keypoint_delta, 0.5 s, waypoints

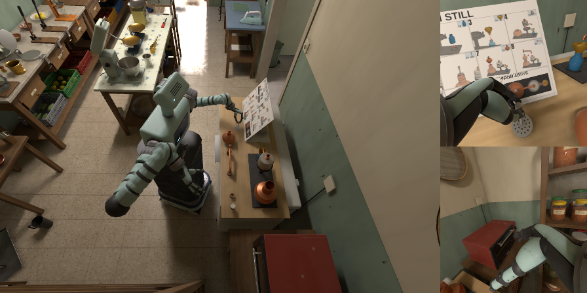R -47 804 346, 79 61 5, 7 -2 -100, 81, tips 13 -10 103, 18 89 104, 3 90 105. L 183 1160 989, 8 82 -57, -99 0 -14, 8, tips 12 -27 104, 18 -49 106, 3 -48 105. Base. Camera 1245, 3 84 55, 100 -4 0

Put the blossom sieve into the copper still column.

R500500500500500500500500500 L501465497507500502491500500t501492498i499506498m500502499 B500500500
